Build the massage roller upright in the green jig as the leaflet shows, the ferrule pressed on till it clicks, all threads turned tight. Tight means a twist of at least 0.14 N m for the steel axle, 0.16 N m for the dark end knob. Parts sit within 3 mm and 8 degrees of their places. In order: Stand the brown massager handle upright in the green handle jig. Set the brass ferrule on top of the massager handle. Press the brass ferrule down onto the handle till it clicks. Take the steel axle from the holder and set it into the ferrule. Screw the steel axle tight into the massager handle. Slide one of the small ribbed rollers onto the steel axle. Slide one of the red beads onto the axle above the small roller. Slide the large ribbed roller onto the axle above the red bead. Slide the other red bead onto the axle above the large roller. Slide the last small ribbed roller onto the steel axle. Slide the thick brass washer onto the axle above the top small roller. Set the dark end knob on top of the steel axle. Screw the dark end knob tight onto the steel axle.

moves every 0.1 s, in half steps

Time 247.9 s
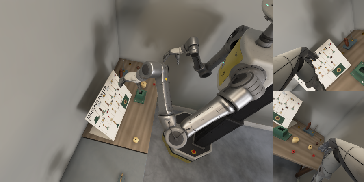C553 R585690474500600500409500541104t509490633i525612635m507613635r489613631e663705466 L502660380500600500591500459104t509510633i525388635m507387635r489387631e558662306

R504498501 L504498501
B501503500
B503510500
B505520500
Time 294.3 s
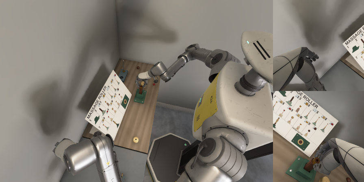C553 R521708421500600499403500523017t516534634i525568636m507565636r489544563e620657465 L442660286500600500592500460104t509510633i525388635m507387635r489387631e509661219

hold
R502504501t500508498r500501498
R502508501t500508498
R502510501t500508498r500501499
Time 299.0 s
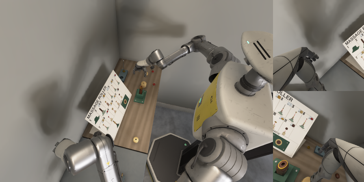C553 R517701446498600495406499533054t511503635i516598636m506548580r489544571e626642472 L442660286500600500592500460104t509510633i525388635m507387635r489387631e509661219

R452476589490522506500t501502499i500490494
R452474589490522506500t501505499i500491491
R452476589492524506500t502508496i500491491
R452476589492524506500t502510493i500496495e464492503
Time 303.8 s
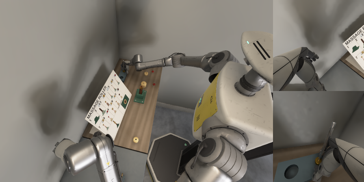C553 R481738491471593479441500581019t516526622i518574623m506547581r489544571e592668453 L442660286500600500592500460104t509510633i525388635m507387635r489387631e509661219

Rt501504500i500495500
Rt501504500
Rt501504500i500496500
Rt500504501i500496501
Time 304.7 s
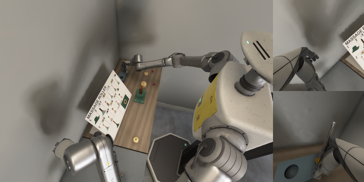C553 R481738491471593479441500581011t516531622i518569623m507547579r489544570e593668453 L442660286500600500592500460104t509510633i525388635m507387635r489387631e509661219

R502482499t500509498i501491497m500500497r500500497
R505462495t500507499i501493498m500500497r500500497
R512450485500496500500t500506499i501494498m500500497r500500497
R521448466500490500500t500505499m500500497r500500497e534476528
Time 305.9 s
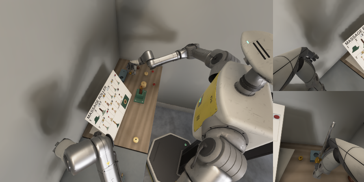C553 R499712458479594471417499556011t517532622i518568624m507548568r489547560e619655467 L442660286500600500592500460104t509510633i525388635m507387635r489387631e509661219

R551450416498472499500t500508498e530456520
R553454417498472499500
R558468420498472499500t500508498
R563486424498474499500t500508498
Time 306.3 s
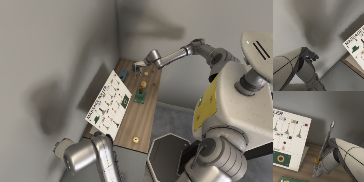C553 R508703443484594468409499542011t517532622i518568624m507549567r489547560e627647470 L442660286500600500592500460104t509510633i525388635m507387635r489387631e509661219

R563500434498476499500t500508498
R555506448498480499500t500508498
R541506463498484499500t500508498
R527504474499490498500t500508498
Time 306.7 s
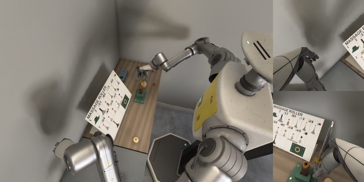C553 R520704431489594466404499527011t517531622i518568624m507549567r489547560e634645470 L442660286500600500592500460104t509510633i525388635m507387635r489387631e509661219

R514502485t500508498i502492496
R505500495498498499500t500508498
Rt500508498
Rt500508498
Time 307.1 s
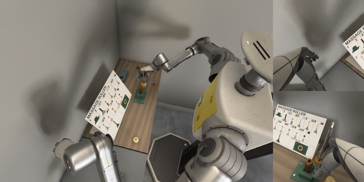C553 R523704428491593465403500524011t517531622i519568623m507549567r489547560e635644470 L442660286500600500592500460104t509510633i525388635m507387635r489387631e509661219

Rt500508498e493490504
Rt500508498e482464514
R502498499t500508498e469430525
Rt500508498e462420525
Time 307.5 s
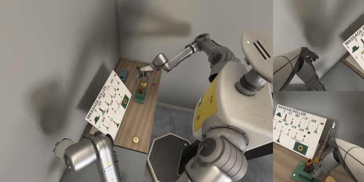C553 R523705428491593465403500524011t517531622i519568623m507549567r489547560e632637473 L442660286500600500592500460104t509510633i525388635m507387635r489387631e509661219

Rt500508498e461424521
Rt501509498e461430517
Rt501509498e460436512
Rt501509498e461442508
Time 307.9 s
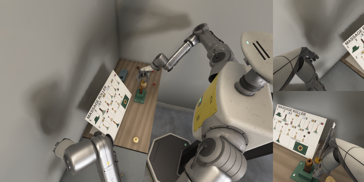C553 R523704428491593465403500524011t517531622i519568623m507549567r489547560e625623476 L442660286500600500592500460104t509510633i525388635m507387635r489387631e509661219

Rt501508497e459444506
Re460448504
Re460454502
Re461454500
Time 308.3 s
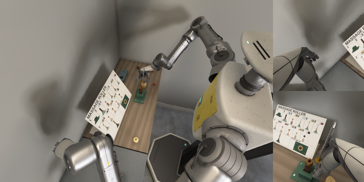C553 R523704428491593465403499524011t517532622i519568623m507549567r489547560e617612477 L442660286500600500592500460104t509510633i525388635m507387635r489387631e509661219

Re459454500
Re457456497
R502498499e458460495
Re453460492
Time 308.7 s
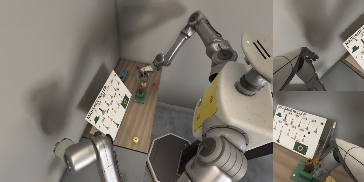C553 R523705428491593465403499524011t517531622i519568623m507549567r489547560e610604476 L442660286500600500592500460104t509510633i525388635m507387635r489387631e509661219

Re454456492
Re451458489
Re459470489
hold
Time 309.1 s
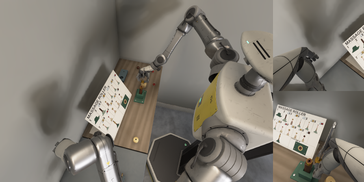C553 R523704428491593465403499524011t517531622i519568623m507549567r489547560e601596475 L442660286500600500592500460104t509510633i525388635m507387635r489387631e509661219

R502498501501500498500
hold
hold
hold
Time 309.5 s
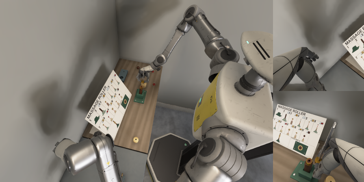C553 R523704429491593465403500524011t517532622i519568623m507549567r489547560e600595474 L442660286500600500592500460104t509510633i525388635m507387635r489387631e509661219

hold
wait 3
R501498490501500502500
R499498481
R495498472503500503500e480508497
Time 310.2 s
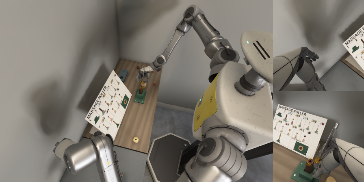C553 R522705427490594466403499524011t517531622i519568623m507549567r489547560e599595474 L442660286500600500592500460104t509510633i525388635m507387635r489387631e509661219

R494500467505500503500e478516496
R495502470505500503500e478516496
R498500475503500503500e484512498
R500500484501500502500e494512500
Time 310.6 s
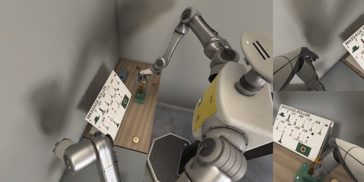C553 R521705421489594469403496524011t517531622i519568623m507549567r489547560e595597474 L442660286500600500592500460104t509510633i525388635m507387635r489387631e509661219

R500502492e499514502
R501504498e503514503
R502504501e507514504
R502508501e507518504
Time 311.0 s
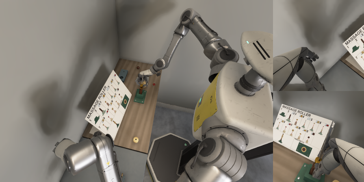C553 R521706420488594469403496524011t517531622i519568623m507549567r489547560e596600474 L442660286500600500592500460104t509510633i525388635m507387635r489387631e509661219

R502510501e505518503
hold
R502500499
hold
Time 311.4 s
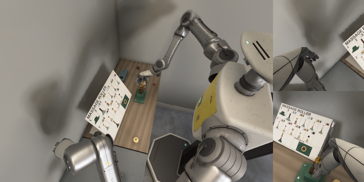C553 R521708420488594469403496524011t517531622i519568623m507549567r489547560e597603474 L442660286500600500592500460104t509510633i525388635m507387635r489387631e509661219

hold
R503482503e512498501
R504470509e526490505
R508476523497500497500e538496506
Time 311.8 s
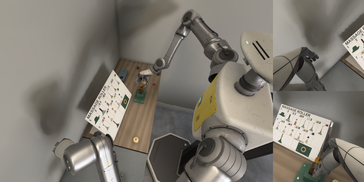C553 R521706421488594469403496524011t517531622i519568623m507549567r489547560e600601475 L442660286500600500592500460104t509510633i525388635m507387635r489387631e509661219

R512492534495500497500e542506507
R511500536495500497500e534508505
R509500529495500497500
R504500518
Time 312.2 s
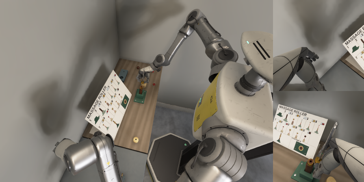C553 R523704428491593466403500524011t517531622i519568623m507549567r489547560e607602476 L442660286500600500592500460104t509510633i525388635m507387635r489387631e509661219

hold
R502498499
hold
hold
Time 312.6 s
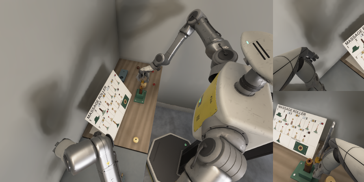C553 R523704428491593465403500524011t517531622i519568623m507549567r489547560e608602476 L442660286500600500592500460104t509510633i525388635m507387635r489387631e509661219

hold
hold
hold
hold
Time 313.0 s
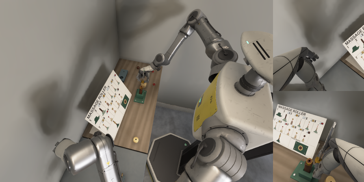C553 R523704428491593465403500524011t517531622i519568623m507549567r489547560e608602476 L442660286500600500592500460104t509510633i525388635m507387635r489387631e509661219

R500498492502500501500
R498498483
R494498474504500501500e480506499
R492498467504500501500e474508497
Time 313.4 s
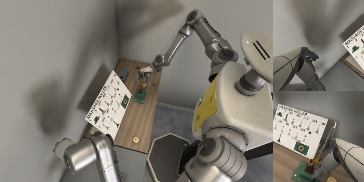C553 R522705425491594466403499524011t517531622i519568623m507549567r489547560e606602476 L442660286500600500592500460104t509510633i525388635m507387635r489387631e509661219

R494502469504500499500e468506496
R496502476e472506495
R497502487502500501500e482504497
R500504494
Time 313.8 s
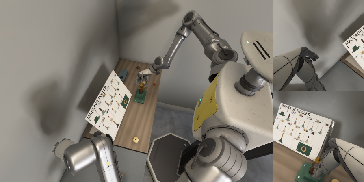C553 R521705421492594468403499524011t517531622i519568623m507549567r489547560e601604475 L442660286500600500592500460104t509510633i525388635m507387635r489387631e509661219

R502504499
R502506499
R502508499
R502510501
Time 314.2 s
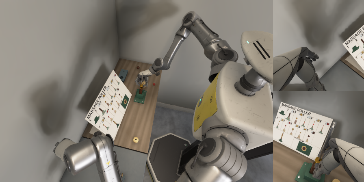C553 R520707420491595469403499524011t517531622i519568623m507549567r489547560e600605475 L442660286500600500592500460104t509510633i525388635m507387635r489387631e509661219

R502506501
hold
hold
R502500499
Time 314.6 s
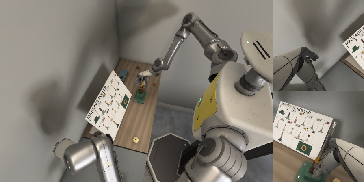C553 R520708420491594468403499524011t517531622i519568623m507549567r489547560e600606475 L442660286500600500592500460104t509510633i525388635m507387635r489387631e509661219

R502504499500504500500
R502502499499526502500
R502500499500550500500e488532499
R505502497502572501500
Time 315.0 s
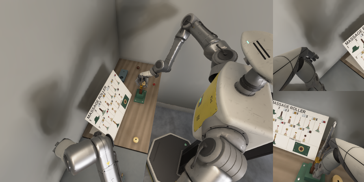C553 R520709420485594470409499541011t517531621i519568623m507549567r489547560e600609475 L442660286500600500592500460104t509510633i525388635m507387635r489387631e509661219

R505500497502582501500
R505500497502580501500e455568484
R505502497502566499500
R505502497502540499500
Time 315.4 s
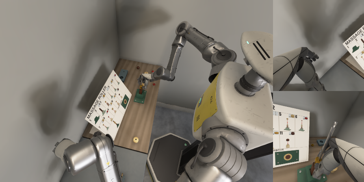C553 R520709421472594482442499582011t517531621i519568623m507549567r489547560e593621473 L442660286500600500592500460104t509510633i525388635m507387635r489387631e509661219

hold
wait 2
Rt501504500i500496499
R502500501t500499500i500499500
Ri500501500
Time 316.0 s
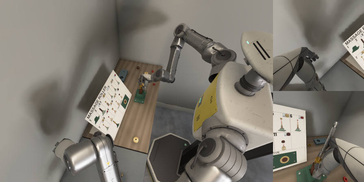C553 R520709420471595484448498585012t516530621i519569623m507549567r489547560e591623472 L442660286500600500592500460104t509510633i525388635m507387635r489387631e509661219

R502500501t500499500
Ri500501500
Rt500499500i500501500
Rt500497500i500503500
hold
Ri500503500m500499503r500499502
Ri499502500m500498507r500497506
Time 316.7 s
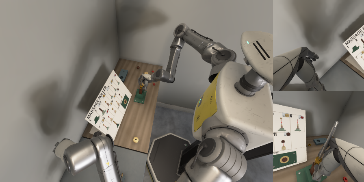C553 R520709421472595484448498585018t516527621i519573623m507549568r489547561e591623472 L442660286500600500592500460104t509510633i525388635m507387635r489387631e509661219

R502492501m500498508r500497507
R502480499t500500501i499501500m500499508r500498507
R502474499r500499505
R502478501m500501503r500500503
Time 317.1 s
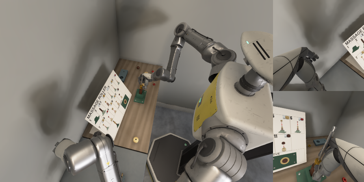C553 R520706421471595485448498585018t516527622i518574623m507546578r489543569e591621472 L442660286500600500592500460104t509510633i525388635m507387635r489387631e509661219

R502486501m500501502r500500502
R502492501
Rm500500501
hold
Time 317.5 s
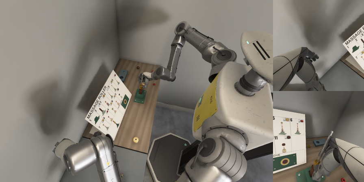C553 R520704421472595484448498585018t516527622i518575623m507547580r489543571e592620473 L442660286500600500592500460104t509510633i525388635m507387635r489387631e509661219

hold
Rt500499501i500502502m500500501
Rt498493506i500510508m499501512
Rt496481511i502523512m498513535
Rt494470510i503531509m499546550
Rt495473504i507524503m501560539
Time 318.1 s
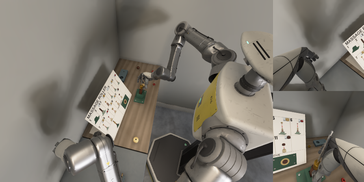C553 R520704421472595484448498585044t513513632i518594635m505553608r489543571e592620473 L442660286500600500592500460104t509510633i525388635m507387635r489387631e509661219

Ri507511499m502541516
Rt499493498i504504499m502524501
hold
Rm500507500
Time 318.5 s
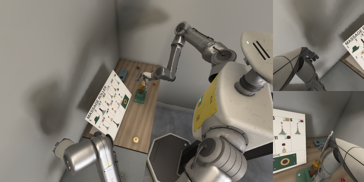C553 R520704421472595484448498585104t509491633i525613635m507611635r489543571e592620473 L442660286500600500592500460104t509510633i525388635m507387635r489387631e509661219

Rt501505500i500496500m500492500
R502500499500498500500t501508501i500493501m500487501
R502500501500480500500t502510501i500491500m500488500
R501500502500452500500t502510500i501495498m500491500e540462514
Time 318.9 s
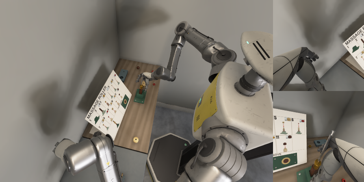C553 R520704420473595483443498582087t510498634i525603637m507600636r489543571e593619473 L442660286500600500592500460104t509510633i525388635m507387635r489387631e509661219

R501498504498422501500t502511500i501497498m500491500
R499498502498398501500t502510500i500496499m500490500e566440517
R499498502498384501500t502510500i500493500m500490500
R499498504498380499500t502510500i500491500m500490500
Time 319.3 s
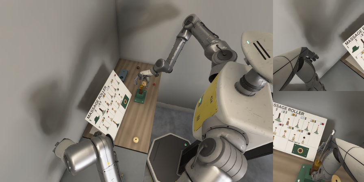C553 R520705420489595470404498529064t512512634i525596635m507588636r489543571e604608476 L442660286500600500592500460104t509510633i525388635m507387635r489387631e509661219

R497498503496380499500t502510500i500490500m500489500
R496498501496382499500t502509500i500490500m500493500
R496498499496380499500t501509500i500489500m500495500e418508483
R499498498499380498500t500502500i500489500m500496500
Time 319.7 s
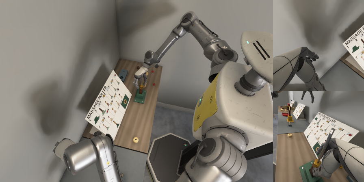C553 R520705420517594472416499446041t514524634i526583635m507578636r489543571e595606474 L442660286500600500592500460104t509510633i525388635m507387635r489387631e509661219

R499498498499382498500t500502500i500495500
R497496495501382498500t500502500i500495500
R500498494501380498500t501509498i500496499m500495498r500500499
R500498492501380496500t500499500i500499500m500500499r500501500
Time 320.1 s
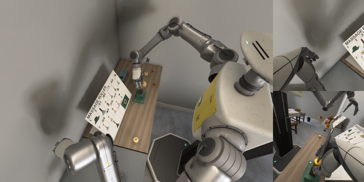C553 R521706421532594494485499401030t515528634i526575635m507573635r489543571e572609465 L442660286500600500592500460104t509510633i525388635m507387635r489387631e509661219

R502498492501380496500t500502500i500498500m500499500r500501500
R502498492503380497500t499497501i500500501m500503501r500500501
R504498493503380497500e401488414
R506498493502380499500i500501500e418476419
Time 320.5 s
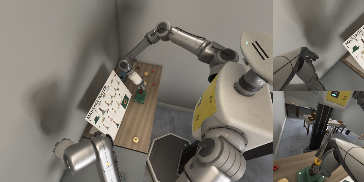C553 R521706420526594521565499424031t515527634i526574636m507574635r489544572e551609450 L442660286500600500592500460104t509510633i525388635m507387635r489387631e509661219

R508498494502380499500e433466425
R509498496504382499500
R510500501504380499500
R510498503502380499500
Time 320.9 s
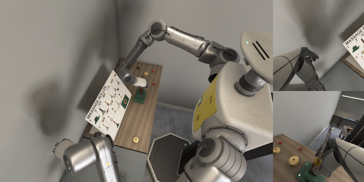C553 R521706420500594535600500500032t515527634i526575635m507575635r489544572e540600437 L442660285500600500592500460104t509510633i525388635m507387635r489387631e509661219

R510498503502380499500
R510498503502382501500e487466472
R507500504500390500500e498474491
R505500503500404500500e501474496
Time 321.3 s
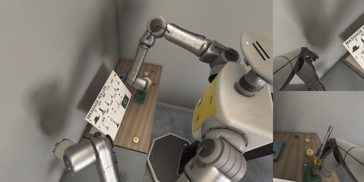C553 R521706420476593526573500568032t515527634i526575635m507575635r489544572e537592431 L442660285500600500592500460104t509510633i525388635m507387635r489387631e509661219

R505498503502430501500e503486503
R504498501502466501500
hold
hold
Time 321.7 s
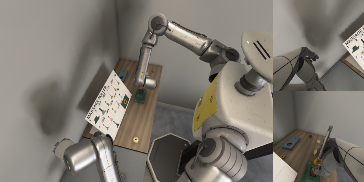C553 R521706421467593515540500592032t515527634i526575635m507575635r489544572e538591432 L442660286500600500592500460104t509510633i525388635m507387635r489387631e509661219

R504498499500500500500
hold
R504498501
hold
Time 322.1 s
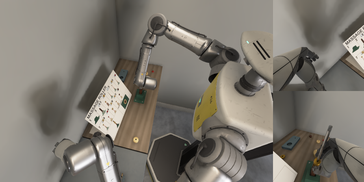C553 R521706420467593515540500592032t515527634i526575635m507575635r489544572e538590432 L442660286500600500592500460104t509510633i525388635m507387635r489387631e509661219

R501500502
R503500505
hold
hold
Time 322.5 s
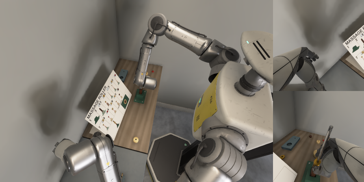C553 R521706421467593515540500592032t515527634i526575635m507575635r489544572e538590432 L442660286500600500592500460104t509510633i525388635m507387635r489387631e509661219

R502500501
hold
Rt500502500i500498500m500498500
Rt501505500i500495500m500495500
Rt501505500i500495500
Rt501505500i500495500m500495500
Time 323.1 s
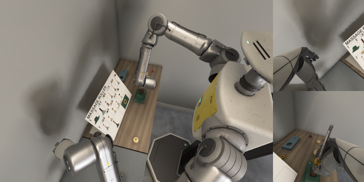C553 R521707421467593515540500592027t515529634i526572636m507572635r489544572e538591432 L442660286500600500592500460104t509510633i525388635m507387635r489387631e509661219

Rt500499500i500495500m500495500
Ri500495500m500495500
Ri500494500m500500499
Ri500494500m500502500
